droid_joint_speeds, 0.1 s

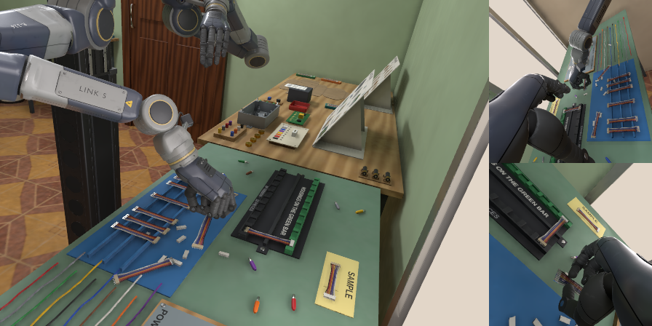R joints 81 81 -116 118 40 -42 50, 421 -267 71, 1 0 -100, 99 17 1, 3, tips 18 33 107, 19 58 108, 6 44 66, -10 42 59, -22 41 54. L joints 47 75 -43 144 95 -83 27, 248 40 319, 10 -24 -97, -37 89 -26, 96, tips 15 12 123, 21 -106 124, 4 -106 125, -13 -107 122, -28 -104 102. Torso joints 582. Base. Camera 633 -815 490, -25 87 -44, 94 33 12

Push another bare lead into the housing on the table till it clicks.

[-0.09, -0.21, -0.02, -0.58, -0.28, 0.03, 0.36, 1.00, 0.000, 0.000, 0.000, 0.000, 0.000, 0.000, 0.000, 0.000, 0.000, 0.000, 0.000, 0.000, 0.000, 0.000, 0.000, 0.02, -0.05, -0.04, 0.03, -0.04, 0.01, -0.02, 0.00, 0.000, 0.000, 0.000, 0.000, 0.000, 0.000, 0.000, 0.000, 0.000, 0.000, 0.000, 0.000, 0.000, 0.000, 0.000, 0.012, 0.000, 0.000, 0.00]
